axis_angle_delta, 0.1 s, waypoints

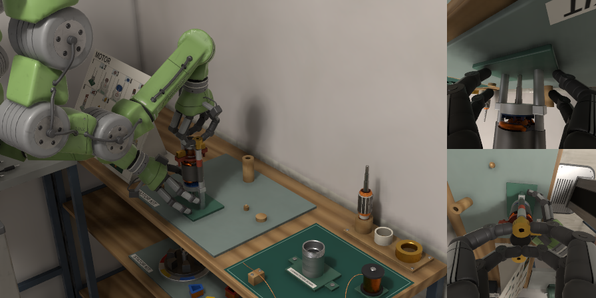R 438 -73 206, -1 16 -99, -99 -11 0, 19, tips 18 -17 130, 18 18 131, -18 7 127, -18 -7 127. L 429 -49 41, 65 -37 -66, 48 88 -2, 92, tips 19 54 147, 18 -54 147, -18 -54 147, -18 54 147. Base. Camera -329 -1300 927, 51 73 -46, 81 -59 -5

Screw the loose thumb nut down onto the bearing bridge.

right position: 1.1 -0.2 -0.1; rotation: 0.00 0.00 -1.00 28.0; gripper: 0.4; thumb: 0.1 0.2 -0.1; index: 0.0 -0.7 -0.2; middle: 0.0 0.4 0.2; ring: 0.0 -0.4 0.2
left position: -0.2 0.2 -1.4; rotation: 0.99 -0.04 0.15 2.3; gripper: 10.5; thumb: 0.0 -0.1 0.0; index: 0.0 -1.5 -0.1; middle: 0.0 -0.1 0.0; ring: 0.0 0.0 0.0
base: 0.0 0.0 0.0
